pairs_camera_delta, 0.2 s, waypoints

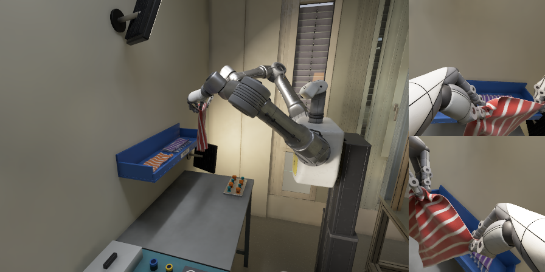R 7 -188 1378, -13 97 20, -99 -13 -4, 0, tips 17 43 135, 24 54 136, 7 52 136, -11 52 132. L -35 -153 1214, 10 52 85, 99 3 -13, 0, tips 16 -38 136, 26 -52 135, 6 -54 137, -11 -51 131. Base. Camera 831, -1 -96 -28

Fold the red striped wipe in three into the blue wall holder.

R: position x=+0 y=-9 z=-3 rotation rx=+3.5 ry=-0.4 rz=-0.4 thumb thumb_x=+3 thumb_y=+24 thumb_z=-10 index index_x=-3 index_y=-14 index_z=-6 middle middle_x=-1 middle_y=-8 middle_z=-4 ring ring_x=+0 ring_y=+0 ring_z=+0 | L: position x=-1 y=+1 z=-1 rotation rx=+1.9 ry=+0.8 rz=-0.4 thumb thumb_x=+3 thumb_y=-27 thumb_z=-10 index index_x=-4 index_y=+13 index_z=-5 middle middle_x=+0 middle_y=+9 middle_z=-5 ring ring_x=+0 ring_y=+0 ring_z=+0 | base forward=+0 left=+0 turn_left=+0.0
